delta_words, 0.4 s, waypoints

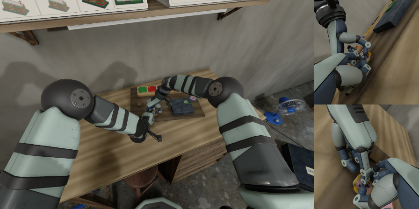R -14 575 452, 15 98 -12, -99 16 3, 12, tips 14 23 89, 14 58 91, 5 37 54, -8 35 48. L -37 589 401, 5 94 34, -16 34 -93, 0, tips 27 -65 80, 25 -96 100, 5 -34 54, -8 -32 49. Base. Head -8 48. Camera 591, 0 74 67, 100 0 0

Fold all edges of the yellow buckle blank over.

R right 2 down 1 away 2 tipleft 1 open 7t499495501i499502501m500499508r500498506 L left 2 down 15 near 4 tipnear 4 tipleft 2t500500500i496529506m500500501r500500500 B500500500
